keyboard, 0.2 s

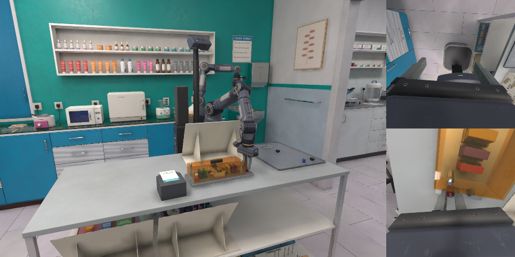R 294 489 1114, 0 100 -1, -57 1 82, 16. L 417 152 2080, 0 100 0, 26 0 -97, 110. Base. Camera 537, 0 23 97, 100 1 0

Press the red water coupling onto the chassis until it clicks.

R> x8
